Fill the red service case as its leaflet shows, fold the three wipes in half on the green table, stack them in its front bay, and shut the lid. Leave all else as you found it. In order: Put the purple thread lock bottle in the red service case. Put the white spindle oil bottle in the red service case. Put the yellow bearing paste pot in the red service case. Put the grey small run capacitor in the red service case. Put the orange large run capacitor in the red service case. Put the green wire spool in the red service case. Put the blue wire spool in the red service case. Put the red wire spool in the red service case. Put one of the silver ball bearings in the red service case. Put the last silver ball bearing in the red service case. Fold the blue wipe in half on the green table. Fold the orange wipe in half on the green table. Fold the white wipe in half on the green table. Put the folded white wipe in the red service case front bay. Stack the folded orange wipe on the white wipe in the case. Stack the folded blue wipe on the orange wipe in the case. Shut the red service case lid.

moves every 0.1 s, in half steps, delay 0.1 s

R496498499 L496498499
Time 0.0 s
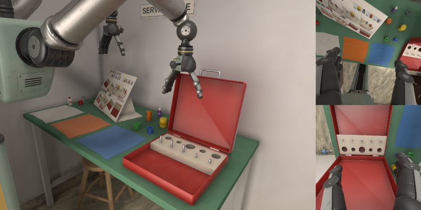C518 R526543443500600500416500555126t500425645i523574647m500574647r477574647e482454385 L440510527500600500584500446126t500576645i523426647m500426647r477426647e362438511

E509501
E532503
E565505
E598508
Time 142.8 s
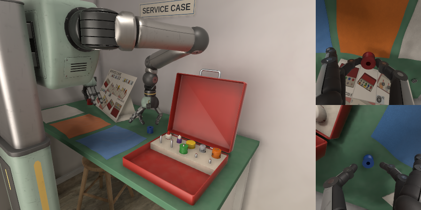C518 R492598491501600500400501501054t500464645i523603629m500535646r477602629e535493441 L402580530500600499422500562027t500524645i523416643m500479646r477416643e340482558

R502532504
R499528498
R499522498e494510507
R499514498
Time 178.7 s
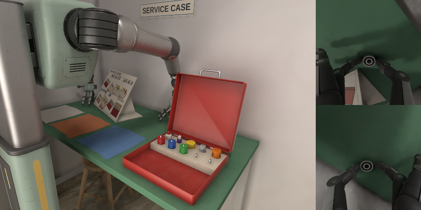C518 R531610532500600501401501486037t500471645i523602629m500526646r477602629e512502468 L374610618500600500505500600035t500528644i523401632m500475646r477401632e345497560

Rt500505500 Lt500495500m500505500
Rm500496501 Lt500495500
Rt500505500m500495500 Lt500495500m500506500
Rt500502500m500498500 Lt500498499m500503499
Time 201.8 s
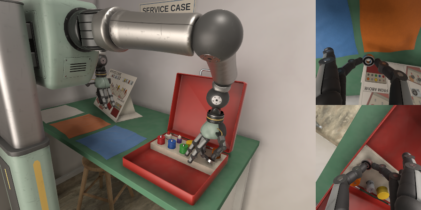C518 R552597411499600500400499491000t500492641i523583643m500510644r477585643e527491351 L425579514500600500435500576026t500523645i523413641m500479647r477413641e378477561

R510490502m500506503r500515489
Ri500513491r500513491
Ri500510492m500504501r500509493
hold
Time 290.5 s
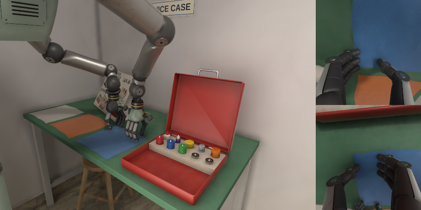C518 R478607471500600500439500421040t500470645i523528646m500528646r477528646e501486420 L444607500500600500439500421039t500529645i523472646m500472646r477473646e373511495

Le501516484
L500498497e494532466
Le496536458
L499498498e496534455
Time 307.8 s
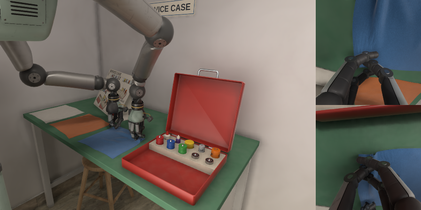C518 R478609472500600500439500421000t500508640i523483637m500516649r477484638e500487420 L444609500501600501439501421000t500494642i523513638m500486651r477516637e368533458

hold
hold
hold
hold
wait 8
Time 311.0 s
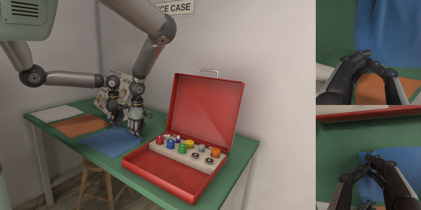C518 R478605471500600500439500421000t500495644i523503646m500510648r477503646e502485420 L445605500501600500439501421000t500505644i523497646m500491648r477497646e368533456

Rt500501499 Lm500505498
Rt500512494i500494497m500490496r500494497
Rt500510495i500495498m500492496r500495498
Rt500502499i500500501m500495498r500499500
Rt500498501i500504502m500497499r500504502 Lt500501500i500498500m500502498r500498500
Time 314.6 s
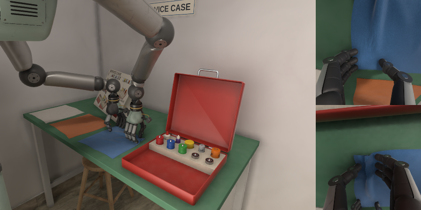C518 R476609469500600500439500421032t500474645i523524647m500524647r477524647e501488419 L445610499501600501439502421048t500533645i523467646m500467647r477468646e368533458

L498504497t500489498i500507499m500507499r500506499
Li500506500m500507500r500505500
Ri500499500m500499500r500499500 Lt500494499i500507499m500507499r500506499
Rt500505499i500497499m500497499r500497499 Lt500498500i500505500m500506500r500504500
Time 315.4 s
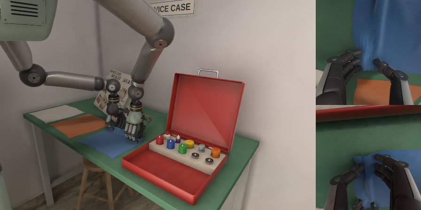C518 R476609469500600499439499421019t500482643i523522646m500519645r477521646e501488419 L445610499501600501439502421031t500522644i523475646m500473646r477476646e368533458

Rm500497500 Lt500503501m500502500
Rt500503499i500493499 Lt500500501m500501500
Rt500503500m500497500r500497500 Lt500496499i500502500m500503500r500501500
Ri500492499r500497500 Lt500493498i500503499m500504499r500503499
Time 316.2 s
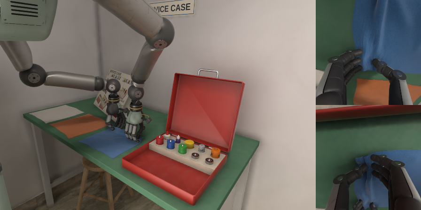C518 R476610469500600500439499421007t500489642i523514645m500514645r477515646e501488419 L445610499501600501439502421024t500518643i523477646m500476646r477479646e368533458

Rt500500501m500499500 Lt500498500i500504500m500503500r500502500
Rt500498501 Lt500501501i500502500
Rt500497502i500500501r500497500 Li500501501m500501501
Rt500497502i500501501m500501501 Lt500502502r500500501
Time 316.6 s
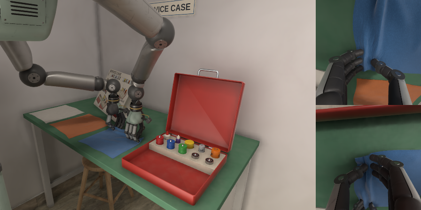C518 R476610469499600500439500421005t500490642i523512645m500512645r477515646e501488419 L445610499501600501439502421019t500515643i523480646m500478646r477480646e368533458

Rt500497501r500498500 Lt500503502
Rr500497500 Lt500502501
Lr500501500
Rt500498501
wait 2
Rm500501500r500498500
hold
R501500502 L496500498
R501496502 L496496498
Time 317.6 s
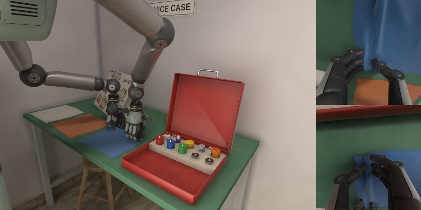C518 R476609469499600500439500421009t500486644i523512646m500513646r477515646e501488419 L445610499501600501439502421020t500517644i523480646m500479646r477481646e368533458

R500488500 L498488497
R499478498 L498478497
R496474495t500494501i500505501m500505501r500504501 L494472492t500505501i500496501m500496501r500496501
R491478489t500479503i500521503m500520503r500520503 L489476486t500519503i500483502m500483502r500482502
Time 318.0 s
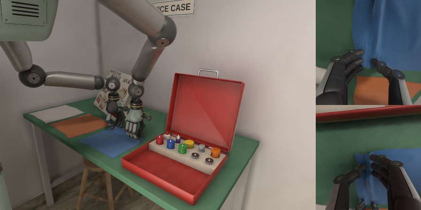C518 R476606469500600500439500421012t500485645i523513646m500514646r477514646e503486419 L444606498501600500439501421022t500518644i523480646m500479647r477481646e367533455

R487482483t500464501i500533502m500529502r500529502 L483482481t500533501i500470501m500471501r500470501
R484486479t500464500i500535500m500532500r500532500 L478488474t500533499i500470499m500472499r500470499
R482490476t500475498i500524498m500525498r500525498 L475490471t500524498i500480498
R481492475 L474490472
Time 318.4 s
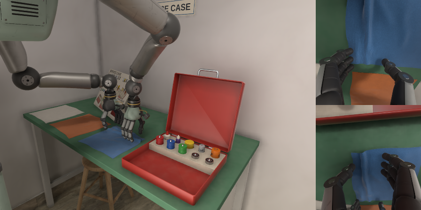C518 R473603465500600500439500421079t500450646i523549648m500547648r477547648e505485416 L440603493501600501439501421082t500550646i523449647m500449647r477450647e363535449

R481490475 L475490471
R481490475 L475490471
R482490476 L475490471t500501500
R480492477 L477490473
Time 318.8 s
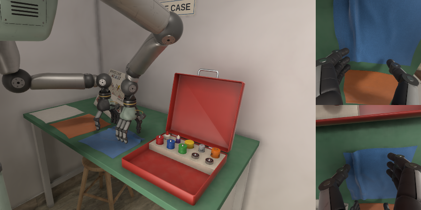C518 R470601460500600500439500421091t500446645i523554647m500554647r477554647e507484415 L436601488501600501439501421091t500555645i523446646m500447647r477446646e359536445

R485494481 L480492477
R489496486t500499500 L485494484
R494496492 L491496492
hold
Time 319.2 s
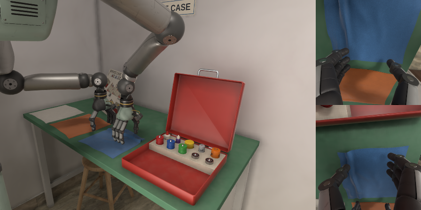C518 R467600457500600500439500421091t500445645i523554647m500554647r477554647e508485413 L432600484501600501439501421091t500555645i523446646m500446647r477446646e355537440

L499500498
hold
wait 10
Ri500501500 Lt500499500i500501500m500501500r500501500
R499502498t500504500i500497500m500497500r500497500 L500502500t500496500i500504500m500504500r500505500
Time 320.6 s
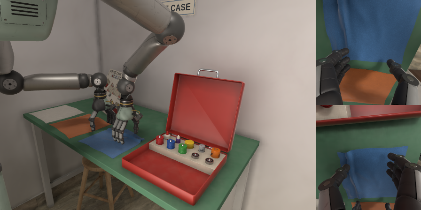C518 R467600457500600500439500421092t500445645i523554647m500554647r477554647e508484413 L432600484501600500439501421091t500556645i523446646m500446647r477446646e355537439

R499508498t500505500i500496500m500496500r500496500 L500508500t500495500i500506500m500505500r500506500
R500516500m500496500 L500516503
R503522500i500496500m500496500r500496500 L500522503t500497500
R502522499e492508503 L500524503t500501500
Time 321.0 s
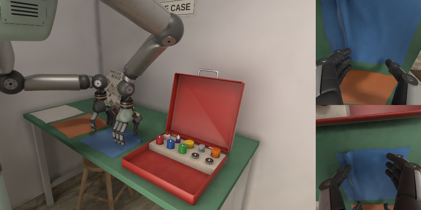C518 R467603457500600500439500421084t500449645i523551647m500550647r477551647e507486413 L432603484501600501439501421083t500551645i523451646m500451647r477452646e354537441

R500522497t500499500i500500499m500499500r500500499e490506507 L500524503t500496500i500503500m500503500r500503500
R499518498t500503500i500498500m500498500r500498500e491508504 L498520501t500499500i500501500m500501500r500500501
R499514498t500501500i500499500m500499500r500499500 L497516500t500498500
R498510501t500502500i500498500m500498500r500498500 L499512498i500499500r500499500
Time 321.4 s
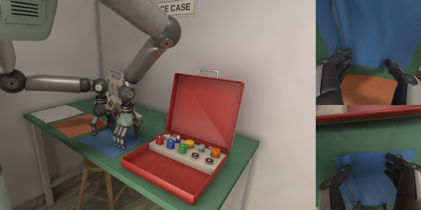C518 R468608457500600500439500421081t500450645i523548647m500548647r477548647e505488414 L432608485501600501439501421080t500550645i523453646m500452647r477452647e354536445

R499510498t500506500i500496500m500496500r500496500 L499510498
R499506498t500501500i500501500m500501500r500501500 L499506498
R499504498i500501500m500501500r500501500 L499504498
Rt500498500i500502500m500502500
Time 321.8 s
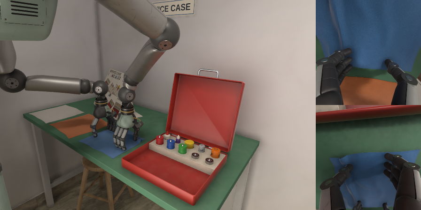C518 R468609457500600500439500421077t500452645i523547647m500547647r477547647e504489414 L432610485501600501439501421079t500550645i523452646m500452647r477452647e353536446

Rr500501500
hold
Rm500502500
Rr500502500
Ri500502500
hold
Rm500502500
hold
Rt500501500i500499500m500499500r500499500 Lt500499500i500502500m500502500r500501500
Rt500504500i500498500m500498500r500498500 Lt500496500r500502500
Rt500508500i500496500m500496500r500496500 Lt500492500i500505500m500504500r500504500
Rt500512499i500494500m500494500r500494500 Lt500488500i500507500m500506500r500507500
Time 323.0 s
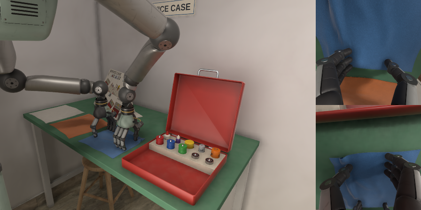C518 R468609457500600500439500421077t500453645i523547646m500547646r477547646e504489414 L432610485501600501439501421077t500548645i523454646m500453646r477452646e353536446

Ri500494500m500494500r500494500 Lm500506500
Rt500508499i500492500m500493500r500493500 Lt500491499i500506500m500507500r500507500
Ri500493500m500493500r500493500 Li500505500r500506500
Rt500501500i500495500m500495500r500495500 Lt500498500i500503500m500503500r500504500
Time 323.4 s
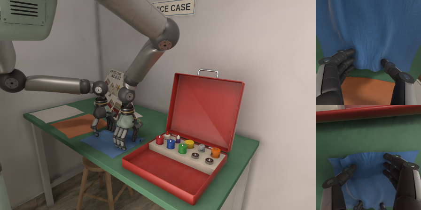C518 R467609457500600499439499421062t500463644i523542646m500543646r477542646e504489414 L432610485501600501439501421060t500538645i523460646m500460647r477459646e353536446

Rt500496500i500499500m500498500r500499500 Lt500504500i500499500m500499500r500500501
Rt500493500i500501500m500501500r500501500 Lt500507501i500497500m500497500r500498500
Lr500498500
Lt500505500r500497500
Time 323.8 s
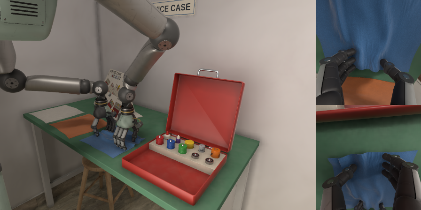C518 R467609457500600499439499421063t500461644i523542646m500542646r477541646e504489414 L432610485501600501439501421061t500539645i523460646m500460647r477460647e353536446

Rt500497501 Lt500503500
Ri500500501 Lt500503500r500497500
Rt500501501i500498501m500498501r500499501 Lt500499500i500501500m500501500r500499500
Rt500503500m500499500r500499500 Lt500499500
Rt500507499i500496500m500496500r500496500 Lt500495500i500502500m500502500r500502500
Rt500511499i500494500m500494500r500494500 Lt500491499i500504500m500504500r500505500
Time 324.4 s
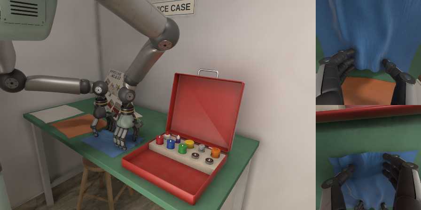C518 R467609457500600499439499421067t500458645i523542647m500543647r477542647e504489414 L432610485501600501439501421066t500543645i523459646m500459646r477459646e353536446

Rt500511499i500493500m500493500r500493500 Lt500489499i500506500m500506500r500506500
Rt500510499i500491500m500492500r500492500 Lt500489499i500507500m500507500r500507500
Ri500491499m500492499r500493499 Lt500491499i500507500m500507500r500507500
Rt500494501i500495500m500497500r500498500 Lt500495500i500506500r500507500
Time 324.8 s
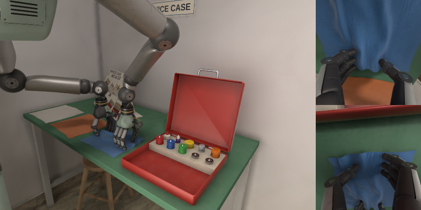C518 R467609457499600499439499421050t500470644i523539647m500537647r477536647e504489414 L432610485501600501439501421049t500532644i523465646m500465647r477464647e353536446

Li500505500m500505500
Lt500500501r500505500
Ri500497500r500501500 Li500503500
Lm500502500
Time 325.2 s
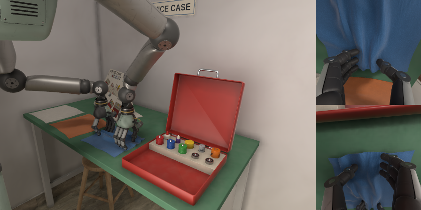C518 R467609457500600499439499421054t500464645i523538647m500536647r477535646e504489414 L432610485501600501439501421042t500529644i523469647m500469647r477468647e353536446

R499498498500500500500i500496500 L499498498i500502500m500502500r500503500
Rr500501500 Li500502500m500502500r500503500
Lt500499500i500502500m500502500
Ri500501500 Lr500502500
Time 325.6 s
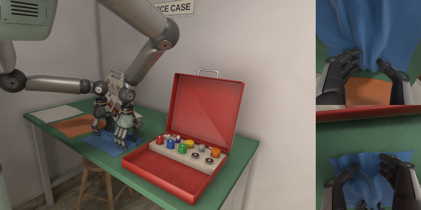C518 R467609457499600499439499421055t500463645i523535647m500536647r477536646e504489414 L432610485501600501439501421040t500529645i523471647m500471647r477471647e353536446

Li500502500r500502500
Rm500501500 Lm500501500
hold
Lm500501500r500501500
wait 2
Ri500501500
Rm500499500r500499500 Lr500501500
R499500498 L499500498
R499502498t500501500i500499500 L499502498
R500502500t500502500
R501502502t500506499i500497500m500497500r500497500 Lr500499500
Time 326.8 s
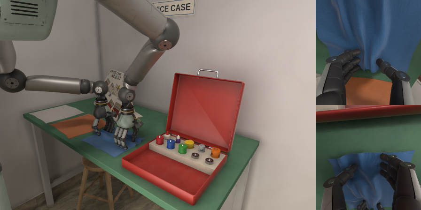C518 R467609457500600499439499421055t500463645i523536647m500536647r477535646e504489414 L432610485501600501439501421038t500529645i523473647m500473647r477473647e353536446

R502502503t500510498i500495499m500495499r500495499 Lr500500499
R504502505t500511498i500493499m500493499r500494499 Lr500500499
R505500506t500510498i500492499m500493499r500494499 Lr500501500
R504500505t500507499i500492500m500493500r500494500 Lm500501500r500500501
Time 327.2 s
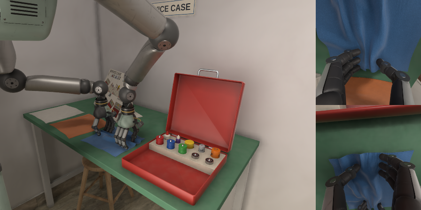C518 R468610457499600499439499421042t500472643i523534646m500532646r477532646e504489415 L432610485501600501439501421038t500529645i523473647m500473647r477473646e353536446

R502500506t500506499i500492500m500494500r500494500
R501500504t500505500i500493500m500494500r500495500 Lt500495499i500503500m500503500r500502500
R504500505t500505499i500492499m500494499r500495499 Lt500491498i500505499m500505499r500504499
R504500505t500505499i500492499r500495500 Lt500489498i500506499m500506499r500505499
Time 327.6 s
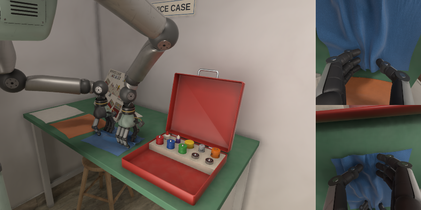C518 R469609459499600499439499421027t500480643i523527646m500524646r477524645e504489415 L432610485501600501439501421033t500525644i523475646m500475647r477474646e353536446

R504500505t500505499i500492499m500496500r500496500 Lt500491498i500506499m500506499r500506499
R502500503m500497500r500496500 Lt500493498i500505499m500506499r500505499
R502500503t500504500i500494500m500496500r500497500 Lt500494499i500505499m500506499r500505499
R501500504i500494500r500497500 Li500505499m500505499r500505499
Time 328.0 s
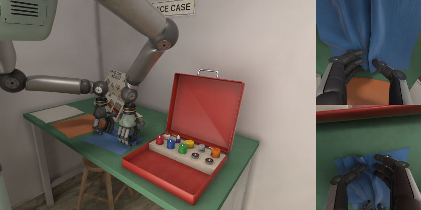C518 R469610460499600499439499421018t500484642i523522646m500520645r477520645e503489415 L432610485501600501439501421017t500516642i523481645m500481646r477479645e353536446

R501500504t500503500m500497500r500497500 Lt500496500i500504500m500504500
R504500505t500503500i500493499m500497500r500497500 Lt500497500i500504500m500503500r500504500
R504500505t500503500i500494499m500497500r500497500 Lt500497499i500503500m500503500r500504500
R504500505t500503500i500494499m500497500r500497500 Lt500497499i500503500m500503500
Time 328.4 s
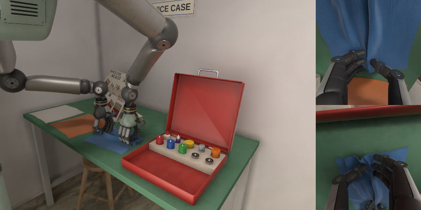C518 R470610460500600499439499421012t500487642i523519646m500517645r477517645e503489416 L432610485501600501439501421010t500513642i523484645m500484645r477483645e353536446

Rt500503500i500495500m500497500r500497500 Lt500497500i500503500m500503500r500503500
R500500500t500503499i500495499r500497499 Lt500497500i500503500m500503500r500503500
Rt500502500m500497500r500497500 Lt500497500i500503500r500503500
Rt500500501i500497500m500499500r500499500 Li500503500m500503500
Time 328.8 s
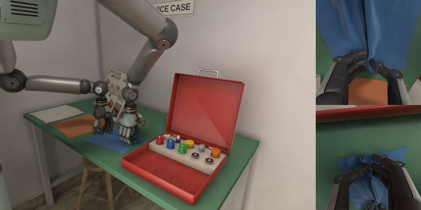C518 R470610461500600499439499421006t500490641i523514645m500513645r477514645e503489416 L432610485501600501439501421004t500509642i523488645m500488645r477487645e353536446

Rt500498502r500500501
Rt500497502i500500501m500501501 Lt500501501i500501500m500501500
Lt500503502r500499501
Rt500498501 Lt500503502i500499500m500499500
Rt500498501 Lt500503502i500499501
Lm500499501
Lt500502501
Rr500501501
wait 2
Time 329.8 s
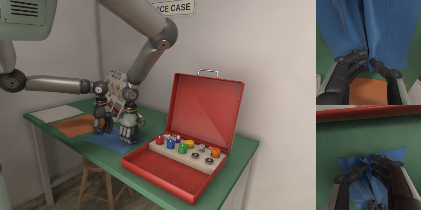C518 R471609461500600499439499421009t500487644i523514646m500514646r477513646e503489416 L432610485501600501439501421006t500512644i523488646m500488646r477487646e353536446

Rt500502499i500498500m500499500r500499500 Lt500498500i500501500m500501500r500501500
Rt500505498i500497499m500497499r500498499 Lt500495498i500503499m500503499r500503499
Rt500506497i500496499r500497499 Lt500494498i500504499m500504499r500504499
Rt500505498m500497499
Lt500496499m500503499
R500498500r500498500 Lm500504499r500502500
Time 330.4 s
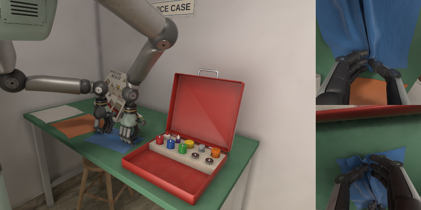C518 R470610461500600499439499421002t500491642i523512645m500511645r477512645e503489416 L432610485501600501439501421001t500508643i523491645m500490646r477491645e353536446

Rt500502500i500498500m500498500 L499498498i500502499
R499496498 L499496498t500496498
Rt500502500i500498500r500498500 Li500502500r500501500
Rt500503499m500497499 Li500502500
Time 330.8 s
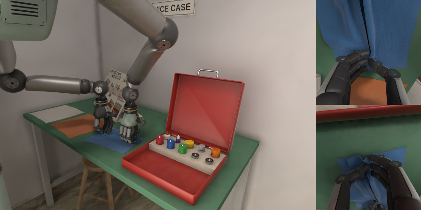C518 R470609461500600499439499421002t500492642i523510645m500511646r477510646e503489416 L432610485501600501439501421000t500508643i523492645m500490646r477492645e353536446

Rr500498499
Rt500503499i500499500 Lm500505499
Ri500499500
Rr500499500 Lr500501500
hold
Rm500496499 Lt500496499
Ri500499500 Li500501500
Rt500504499
R499496498 L497496500i500502500r500501500
R499488498 L497488500t500495498m500506498
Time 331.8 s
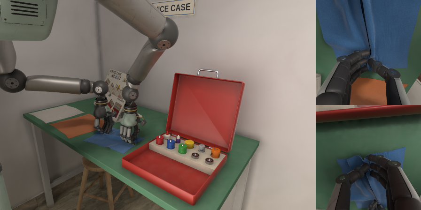C518 R470609461500600499439499421001t500492643i523508646m500511646r477509645e503488416 L432610485501600501439501421000t500507643i523494645m500490647r477493645e353536445

R499482498i500498500r500498500 L499484498
R499482498 L499482498
R499482498t500504498i500498499m500495499 L499482498r500501500
R500482500r500498499 L500482500
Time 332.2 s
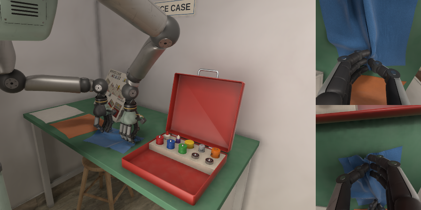C518 R470606461500600499439499421001t500492643i523508646m500511646r477508646e505487415 L432607485501600501439501421000t500507643i523495646m500490647r477494645e354536444

R499482498t500505498 L500482500
R499482498 L499480498
R499484498r500499500 L499484498i500501499
hold
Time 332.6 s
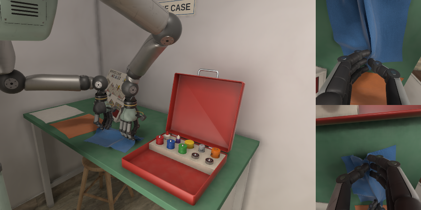C518 R470603461500600499439499421001t500492643i523507645m500511647r477507645e506485415 L432603485501600500439501421000t500507643i523495646m500490647r477495645e354537442

hold
Ri500499500 Li500501500
hold
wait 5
R499494498 L497494500
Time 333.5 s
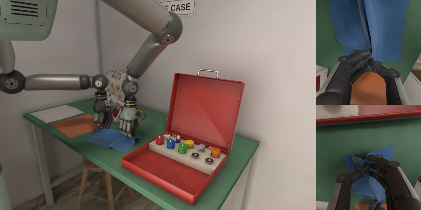C518 R470602461500600499439499421001t500493643i523507645m500511647r477507645e506484415 L432602485501600501439501421000t500507643i523495645m500490647r477495645e355537442

R499488498 L499486498
R499478498 L500478497
R496474495 L500474500
R496472495 L498472501
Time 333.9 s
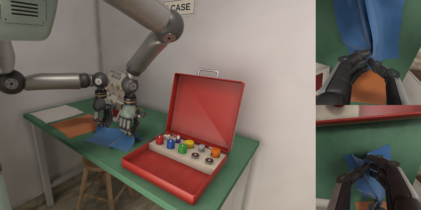C518 R470599461500600500439499421001t500493643i523507645m500511647r477507645e507483415 L433599485501600501439501421000t500507643i523495645m500490647r477495645e355537440

R496470495 L497470500
R496468498 L499470498
R495468496 L500468500
R495470496 L500470500
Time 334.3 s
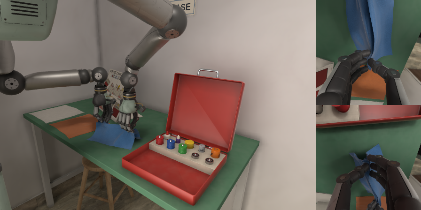C518 R470592460500600499439499421001t500493643i523507645m500511647r477507645e509480414 L432593485501600500439501421000t500507643i523495645m500490647r477495645e357536437

R496470495 L500470500
R496470495 L500470500
R496470495 L499470498
R495468496e505478504 L499468498
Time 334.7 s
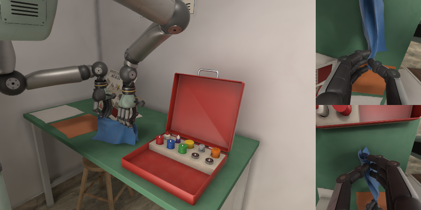C518 R469586459500600499439499421001t500493643i523507645m500511647r477507645e511476413 L433586485501600500439501421000t500507643i523496645m500490647r477495645e360536434

R495468496 L499470498
R495470496 L500470500
R495472496 L498472501
R496478498 L497478500
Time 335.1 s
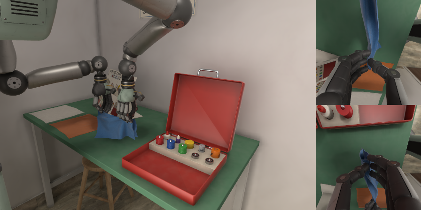C518 R468579459500600499439499421001t500493643i523507645m500511647r477507645e513472413 L433580485501600500439501421000t500507643i523496645m500490647r477495645e363535432

R499486498 L499486498
R499492498 L500492497
hold
hold
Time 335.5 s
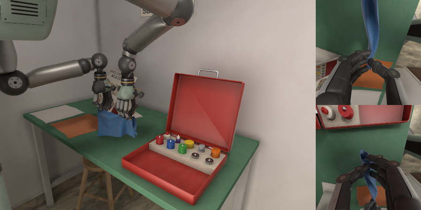C518 R468577459500600499439499421001t500493643i523507645m500511647r477507645e513470413 L433577485501600501439501421000t500507643i523496645m500490647r477495645e364535431

hold
hold
Rm500494498
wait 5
R493500490 L492502493
R487504483 L486504485
